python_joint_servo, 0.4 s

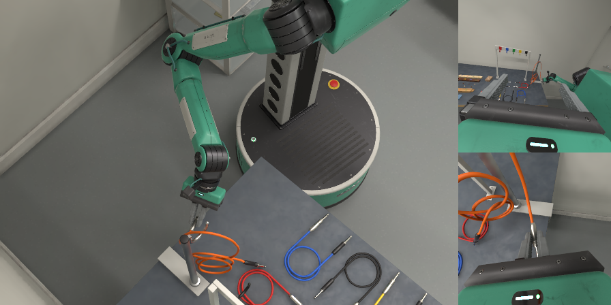R joints -46 24 49 125 -158 70 -138, 228 -674 101, 31 -52 -79, -86 -50 0, 12. L joints 54 26 -9 127 -74 75 -2, 422 82 604, 1 -99 -13, -100 -1 3, 110. Torso joints 688. Camera 738 -921 1809, -33 24 -91, 60 80 -1
right.servo_j([-0.796, 0.411, 0.849, 2.174, -2.750, 1.215, -2.402])
right.gripper.move(0.012)
left.servo_j([0.937, 0.455, -0.158, 2.219, -1.299, 1.316, -0.043])
left.gripper.move(0.110)
torso.move(0.688)

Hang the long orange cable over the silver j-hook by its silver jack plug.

right.servo_j([-0.797, 0.411, 0.850, 2.174, -2.749, 1.216, -2.402])
right.gripper.move(0.025)
